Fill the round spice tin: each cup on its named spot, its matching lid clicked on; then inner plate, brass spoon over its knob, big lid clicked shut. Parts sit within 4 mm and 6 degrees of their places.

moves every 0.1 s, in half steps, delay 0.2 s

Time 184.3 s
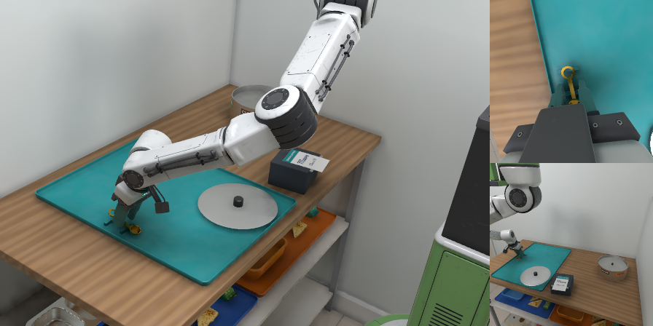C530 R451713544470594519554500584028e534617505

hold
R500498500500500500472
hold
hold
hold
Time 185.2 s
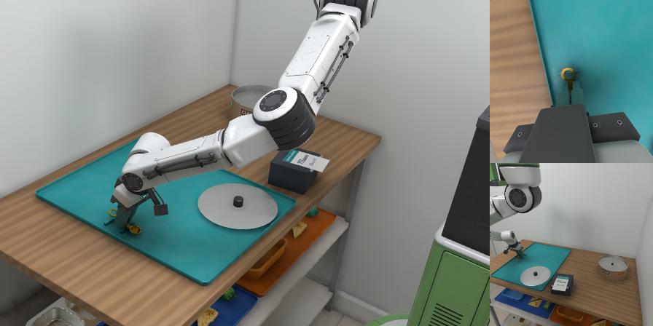C530 R450714544470594519554500584007e534617505

R503482504
R506460512
R515440534498500499500e493452481
R526432561499498497500e488448483
R537440584497492496500e479458492
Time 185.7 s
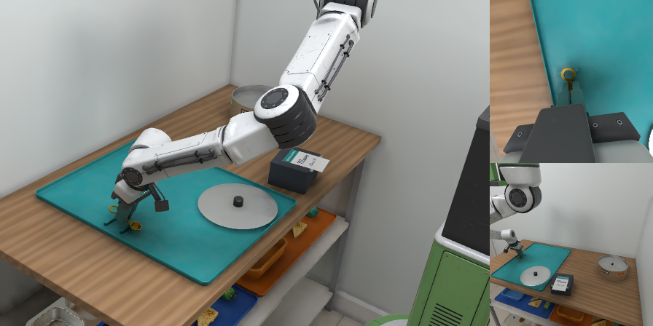C530 R451708545470594519553500585007e533612502

R543456594496484494500e474478503
R545472600495478491500e463500518
R547480600496472489500e455516529
R548486603495470487500
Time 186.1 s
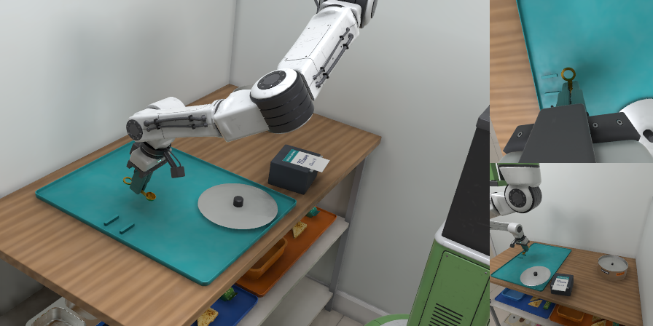C530 R459697563472595514547501588007e528607503

R548490603496470485500
R548496603495468482500
R550498604495468482500
R552500605497470483500e443546577
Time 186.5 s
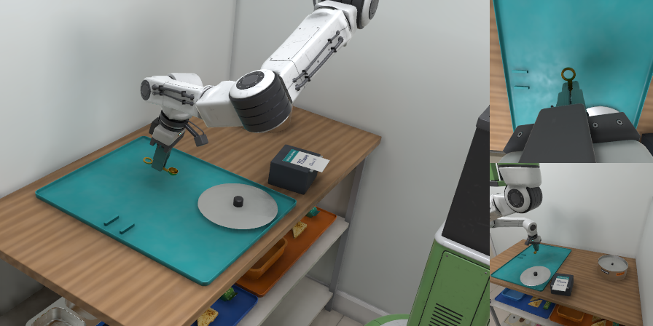C530 R469695584479598506527500596007e517614513

R552500605499470484500e450546580
R552500605499470484500e457550586
R552500605501470485500e466552590
R549500606502470487500e472550591
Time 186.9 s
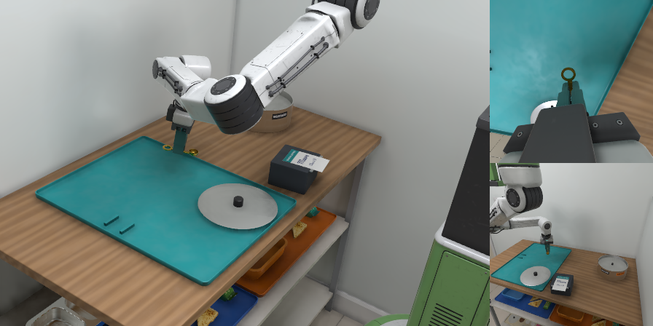C530 R480695606490600500504500600007e506625530

R549500606503470490500e479548594
R549500606501470494500e484544597
R547500605502468496500e488540599
R546500607501468498500
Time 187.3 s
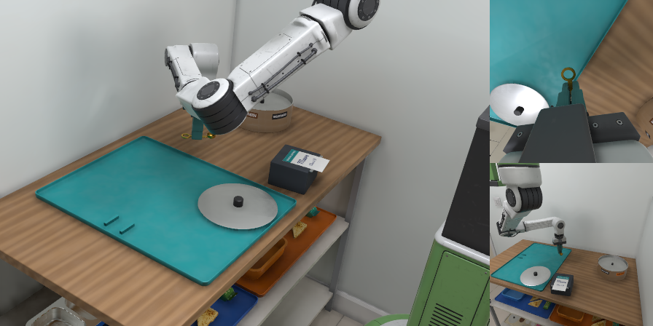C530 R490695629499600500482500598007e501635549

R546500607500470500500
R546498607502470501500
R547500605502470501500e505520605
R547500605502470501500e507512605
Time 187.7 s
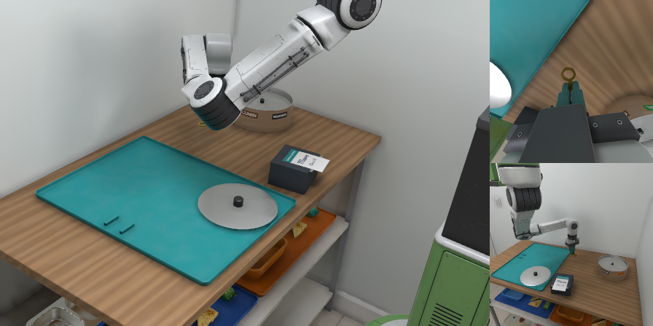C530 R500695651501600499461501592007e501642571

R546500607502470501500e511506607
R546498607502470501500e515502607
R545498606502470501500e518496606
R545500606502470501500e520492605
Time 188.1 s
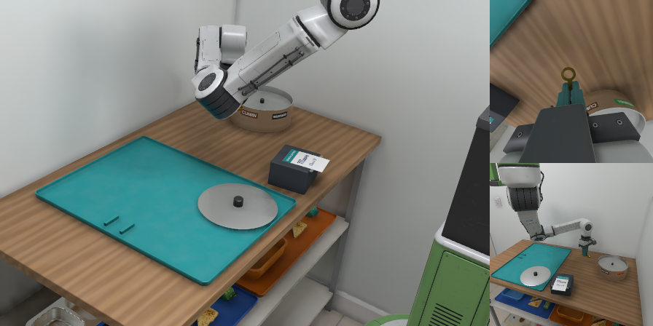C530 R510695673501600499441501581007e503644594

R545500606502470501500e525484605
R544498608502470501500e529478605
R544496608502470501500e535472603
R545498606502470501500e540468601
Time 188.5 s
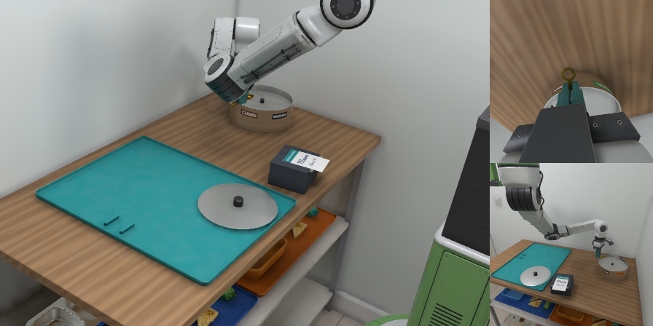C530 R520695696501600499425501566007e508641617

R542498602504472502500e543464596
R533498580504478502500e537470575
R520496556504484502500e527478551
R508496530e512486526
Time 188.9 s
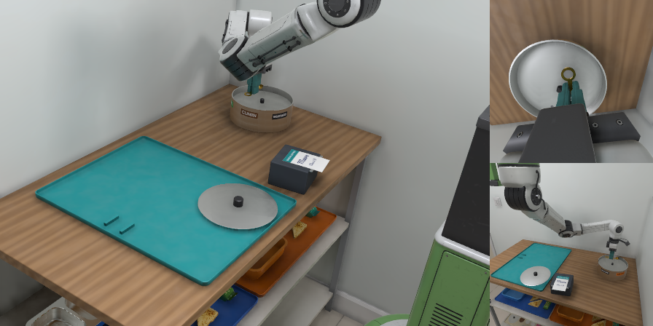C530 R529695717500600499413501549007e517634637

hold
hold
hold
hold
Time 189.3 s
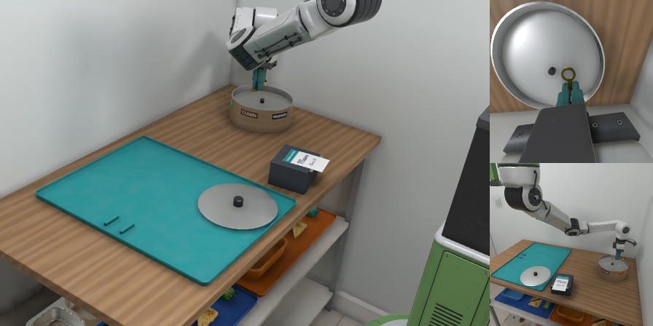C530 R531695722500600500410500544007e519632640

hold
hold
R498498499
hold
R498500499
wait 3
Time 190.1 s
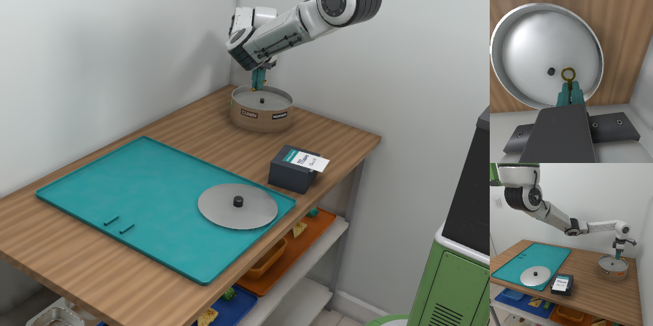C530 R531695722500600500410500544007e518632640

R515500492
R531502486498498499500
R540508482
R538516481
R524520487
